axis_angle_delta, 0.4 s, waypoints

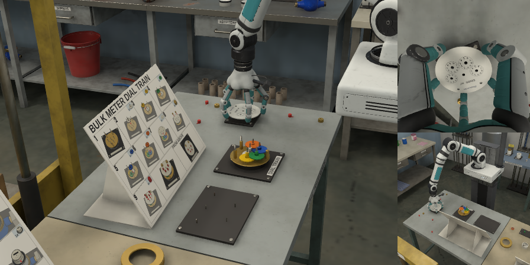R 535 -195 35, 0 0 -100, 96 26 0, 113, tips 0 -66 147, 62 -20 147, 38 52 147, -38 52 147, -61 -20 146. Base. Camera -23 1389 852, 37 -80 -47, -92 -40 -4

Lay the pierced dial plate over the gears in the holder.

position: 0.0 0.0 0.5; gripper: 9.8; thumb: 0.0 0.2 0.0; index: -0.6 0.2 0.0; middle: -0.3 -0.4 0.0; ring: 0.3 -0.4 0.0; little: 0.6 0.2 0.0
base: 0.0 0.0 0.0
